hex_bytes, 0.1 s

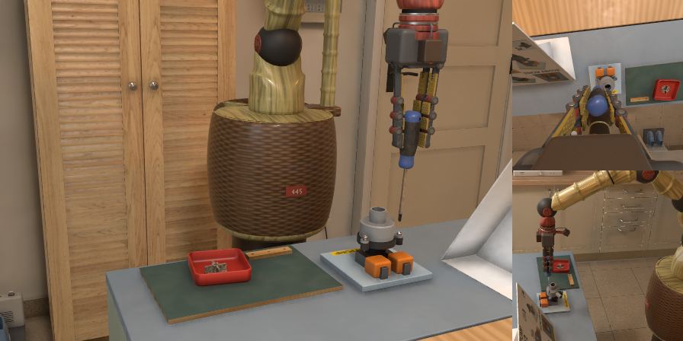R 270 183 957, 1 100 1, -94 1 -34, 32. Base. Camera 445, 0 26 97, 100 -2 0

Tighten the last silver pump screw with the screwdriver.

81683B7D78077ED52DD72800800800
